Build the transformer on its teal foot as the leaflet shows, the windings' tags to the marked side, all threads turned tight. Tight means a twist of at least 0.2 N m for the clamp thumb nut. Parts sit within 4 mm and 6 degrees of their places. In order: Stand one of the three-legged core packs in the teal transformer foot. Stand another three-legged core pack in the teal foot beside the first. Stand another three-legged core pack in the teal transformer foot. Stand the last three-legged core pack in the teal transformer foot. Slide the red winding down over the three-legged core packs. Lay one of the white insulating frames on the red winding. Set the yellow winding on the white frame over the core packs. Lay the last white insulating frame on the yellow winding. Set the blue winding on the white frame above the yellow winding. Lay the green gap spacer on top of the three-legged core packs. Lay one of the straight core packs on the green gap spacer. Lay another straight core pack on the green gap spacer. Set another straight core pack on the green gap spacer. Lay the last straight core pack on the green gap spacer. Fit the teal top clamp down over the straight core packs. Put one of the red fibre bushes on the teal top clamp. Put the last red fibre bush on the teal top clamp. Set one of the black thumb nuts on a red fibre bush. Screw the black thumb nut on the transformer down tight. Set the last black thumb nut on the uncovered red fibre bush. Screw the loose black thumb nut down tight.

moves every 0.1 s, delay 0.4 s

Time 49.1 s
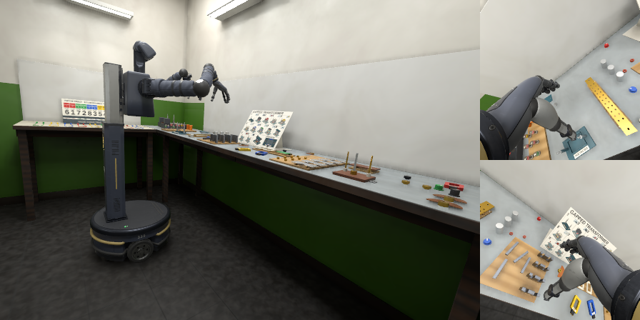C511 R460472659500600500581500559096t515488623i521606624m504606625r487607622l472604602e442463574 L397466755500600500420500441096t515512623i521394624m504394625r487393622l472396602e310453769

hold
Rm500498500
Ri498500500m500481499r500489501l500498501
Ri496500500m500456485r500458494l502476507
Ri495500500m502445462r502437467l506446496
Rm502459456r503449447l507439468
Ri498500500m502482469r502476456l505461455
Rr501496479l501489465
Rm500499493l500501483
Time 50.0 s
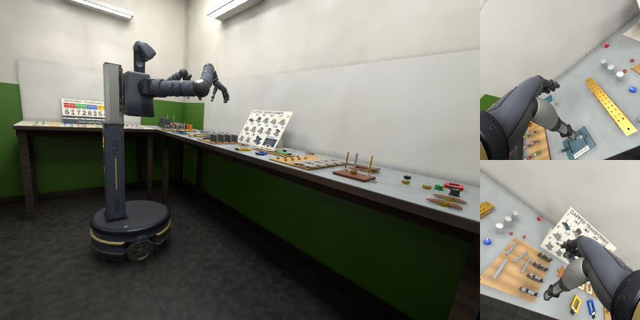C511 R460472659500600500581500559076t515488623i517605624m505553600r488551603l476563606e442463574 L397466755500600500420500441096t515512623i521394624m504394625r487393622l472396602e310453769

Rr500500498
R500500499500498500500r500501496l501500497
R499500498500495500500
R499500496500489500500r500500498
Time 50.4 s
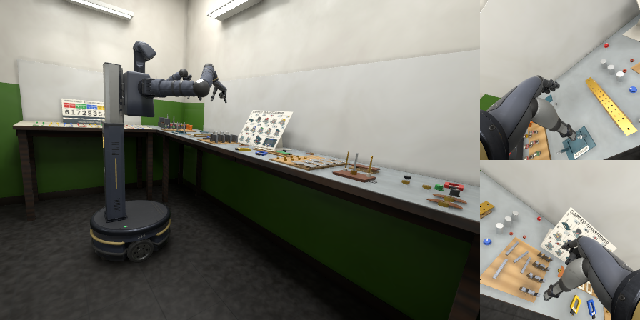C511 R460472659500600500581500559072t515488623i516605624m506544578r490539570l478539563e442463574 L397466755500600500420500441096t515512623i521394624m504394625r487393622l472396602e310453769

R498499494500481500500r500500499
R498499491501475500500
R498500490501471500500
R498500489501468500500
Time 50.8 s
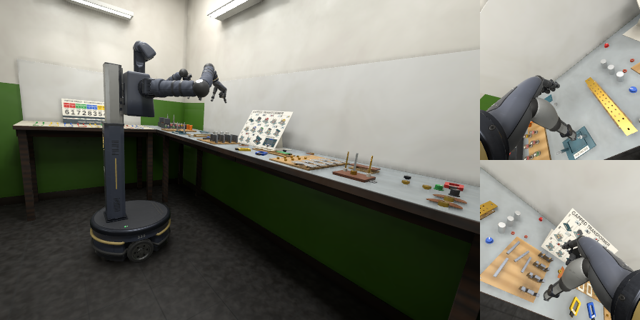C511 R460472659500600500575500566072t515488623i516605624m506543575r490540567l479539560e442463572 L397466755500600500420500441096t515512623i521394624m504394625r487393622l472396602e310453769

R497500489500467500500
R497500489500468499500
R497500490501468499500
R498500490501467500500
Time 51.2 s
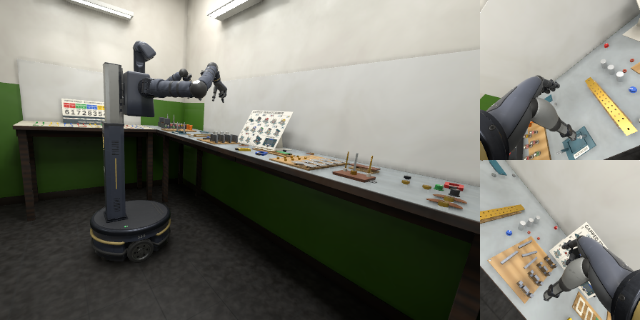C511 R459472654500600501537499593072t515488623i516605624m506543575r490540566l479539560e439466565 L397466755500600500420500441096t515512623i521394624m504394625r487393622l472396602e310453769

R498500489500467500500
R498503489500467500500e504500509
R497507490500468500500
R497517491500471500500
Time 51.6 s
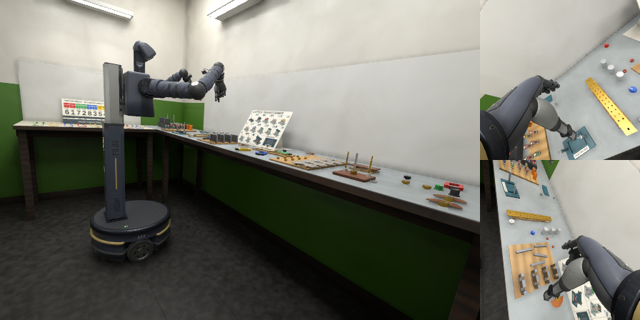C511 R458472649500600502489498599072t515488623i516605624m506543575r490540566l479539560e439468564 L397466755500600500420500441096t515512623i521394624m504394625r487393622l472396602e310453769

R498530492500475500500
R499545494500483500500
R500557497500492501500
R500563499
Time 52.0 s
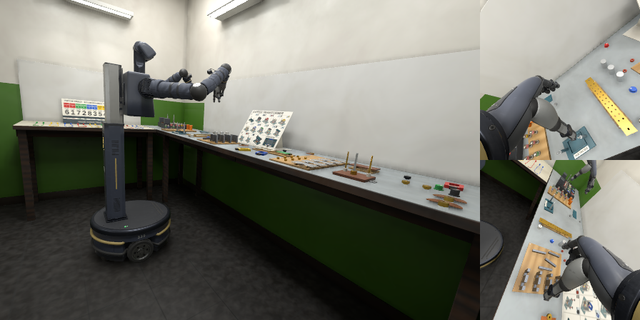C511 R457476646499600502451498587072t515488623i516605624m506543575r490540566l479539560e440470568 L397466755500600500420500441096t515512623i521394624m504394625r487393622l472396602e310453769

R500564500500499500500
R500560500e491515488
R499553500e493511491
R500540500
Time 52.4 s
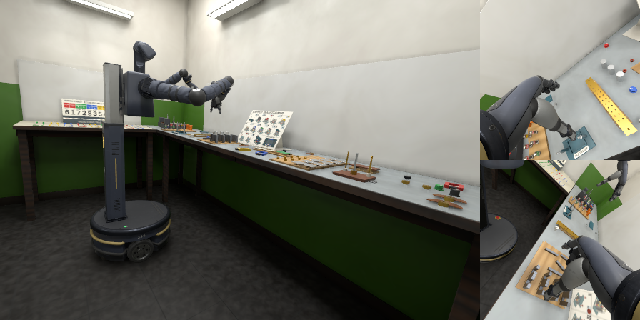C511 R456498644498600502438497578072t515488623i515605624m506543575r490540566l479539560e437478564 L397466755500600500420500441096t515512623i521394624m504394625r487393622l472396602e310453769

R500526500
R500513500
R500505500
hold
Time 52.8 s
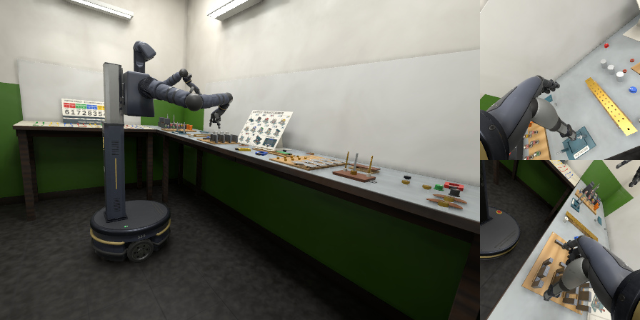C511 R456521644498600502437497578072t515488623i515605624m506543575r490540566l479539560e435484561 L397466755500600500420500441096t515512623i521394624m504394625r487393622l472396602e310453769

hold
hold
hold
hold
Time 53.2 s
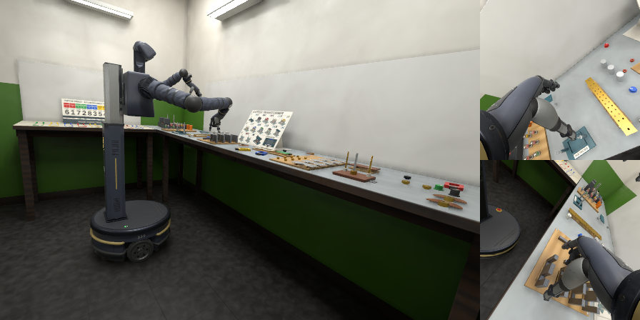C511 R456525644498600502437497578072t515488623i515605624m506543575r490540566l479539560e434485561 L397466755500600500420500441096t515512623i521394624m504394625r487393622l472396602e310453769

R499507500
R499514500500501500500
R500517500
R501515500500501499500
R500510500
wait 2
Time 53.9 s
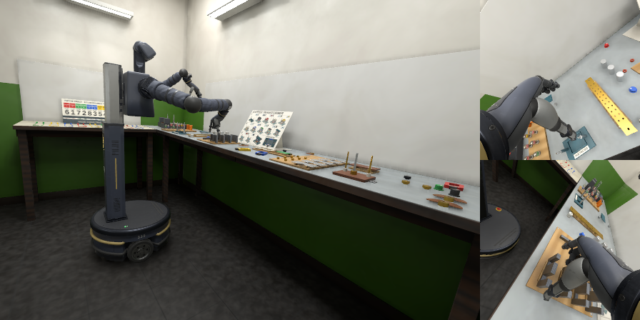C511 R456530644498600502438497578072t515488623i515605624m506543575r490540566l479539560e434486560 L397466755500600500420500441096t515512623i521394624m504394625r487393622l472396602e310453769

Rt500504501i500496501
Rt500505501
Ri500496501
Rt500507501i500492501
Rt500506500
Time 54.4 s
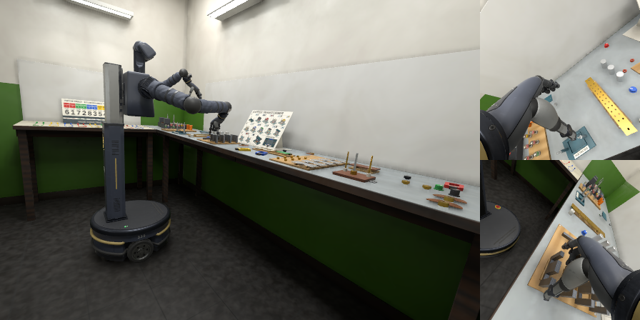C511 R456532644499600502438498579066t515492624i516602625m506543575r490540566l479539560e433487560 L397466755500600500420500441096t515512623i521394624m504394625r487393622l472396602e310453769

Rt500506500
Rt500499500i500496500
hold
Rt500506501i500498500
Rt500513501i500493501m500500497r500501498l500500498
Rt500519501i500486501r500500497
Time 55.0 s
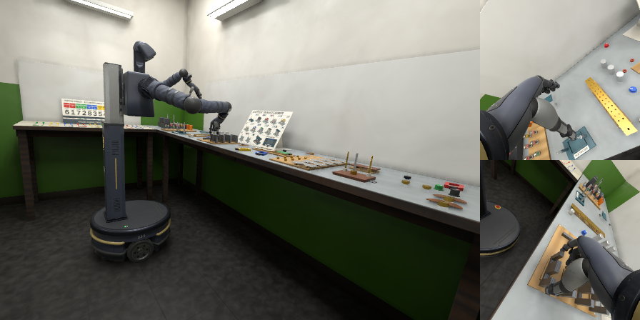C511 R456532644499600502438498579057t515497624i516594626m506543575r490540566l479539560e433487560 L397466755500600500420500441096t515512623i521394624m504394625r487393622l472396602e310453769

Rt500517501i500483501m500500497r500500497l501500497
Rm501500497r500500497
Rm501500497r500500497l501501497
Rm500500497r500500497
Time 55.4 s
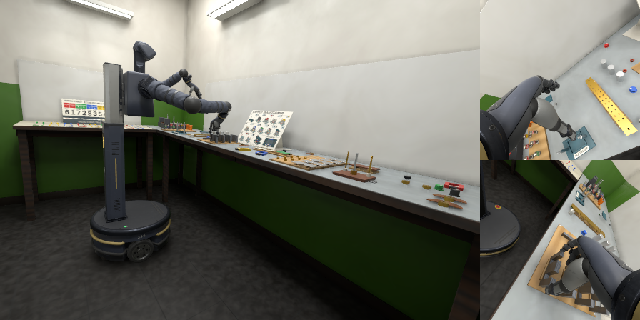C511 R456532644499600502438498579054t515499625i516594626m506543573r490540565l479539559e433487560 L397466755500600500420500441096t515512623i521394624m504394625r487393622l472396602e310453769

Rm500500497r500500497l500500498
Rm500500497r500500497l500500498
R500499500 L499500500
R500495500m500500497r500501498l500501498 L494500503
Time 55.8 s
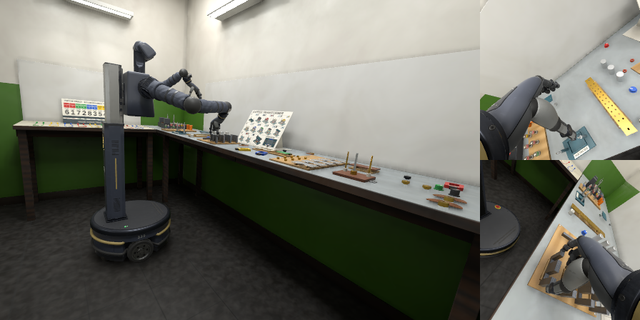C511 R456532644499600502438498579054t515499625i515593626m507544569r490540561l479540555e433487560 L397466755500600500420500441096t515512623i521394624m504394625r487393622l472396602e310453769

R500489500 L487500506500499500500
R499478500 L475500512500498500500
R499468500m500501498r499501499l500501499 L464499518500497500500
R498453500 L453499523500496500500
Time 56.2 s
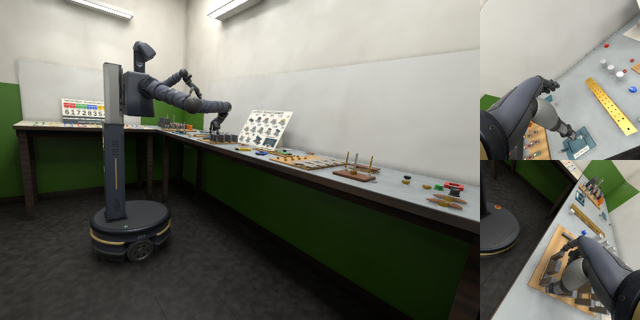C511 R456532644499600502438498579054t515500625i515593626m507544566r490540558l479540553e433487560 L396466755500600500420500441096t515512623i521394624m504394625r487393622l472396602e309453769

R498443502 L447500526500495500500
R493442509r500501499e509483511 L444501528500495500500
R487447520500501500500 L445504527500496500500
R478460534500503500500 L448513526500496500500
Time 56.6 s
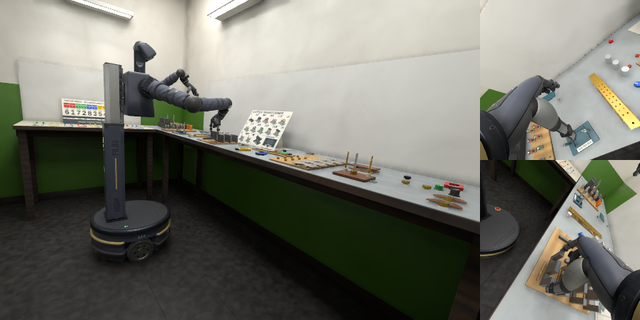C511 R456519644499600502438498579054t515499625i515593626m506544563r490541557l478541552e435484560 L382466763500600500422500437096t515512623i521394624m504394625r487393622l472396602e295456771

R470474545499504500500 L454524524500496501500
R466488552499504501500 L466538517
R465495554500504500500 L480548510499498500500
R465499554500504500500e508501541 L491550504
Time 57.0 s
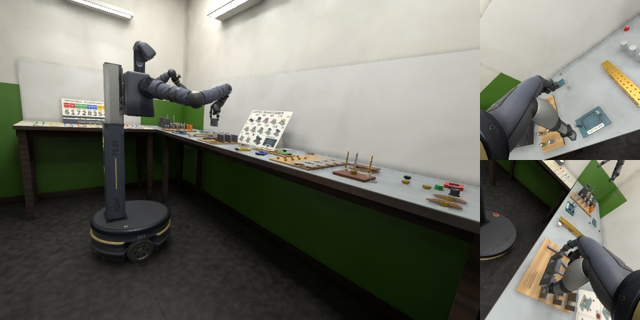C511 R453498650499600502439498579054t515499625i515593626m506545563r490542556l478541551e439478568 L362467773501600500426501433096t515512623i521394624m504394625r487393622l472396602e271460767

R465499554501504500500e506498544 L498544501
R465499554501504500500e504497546 L500532500
R464499554500504500500 L500520500
R464500554500504500500 L499509500
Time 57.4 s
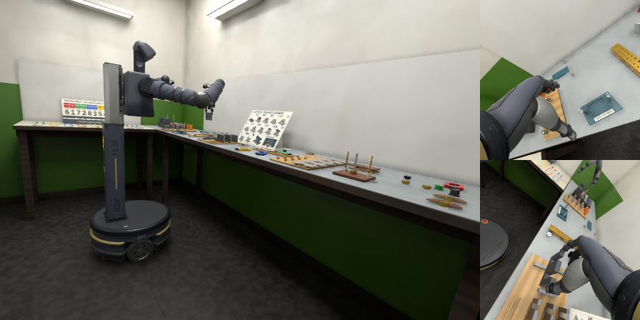C511 R438494672499600501444499583054t515499625i515593626m506545563r490542556l478541551e444479586 L349484780500600500429500430096t515512623i521394624m504394625r487393622l472396602e254464760

R464499555501504499500
R465499554501504499500
R465499554500504500500
R465499554500504500500t499516500i501483501r500501499e482491551
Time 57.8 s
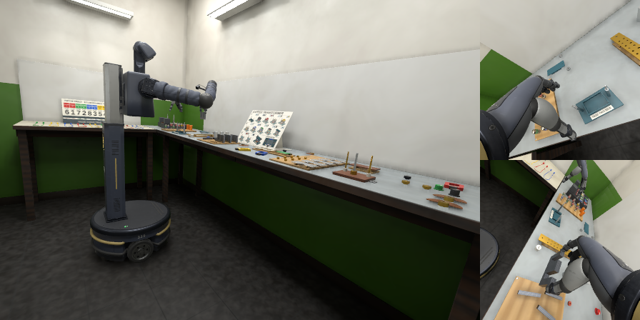C511 R423494696499600500449499586054t515499625i515593626m506545563r490542556l478541551e445477607 L349496780500600499429500430096t515512623i521394624m504394625r487393622l472396602e252465758

R466499553500504500500e478490550
R469499548501504499500e477491544
R474500541501503499500e478490537
R482499529
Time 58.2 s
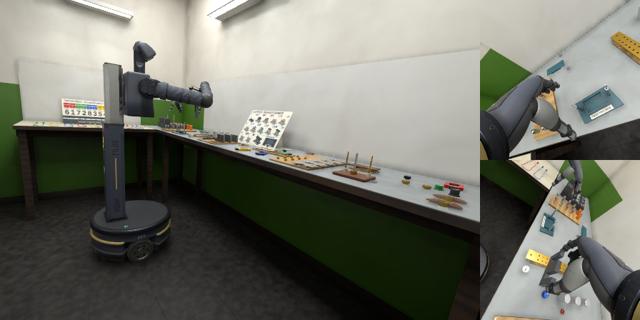C511 R408494719499600500454500589054t515499625i515593626m506545563r490542556l478541551e439474631 L349496780500600500429500430096t515512623i521394624m504394625r487393622l472396602e252464758

R490499518501501500500
R496499507
R500499501
Rt502517501i501484501
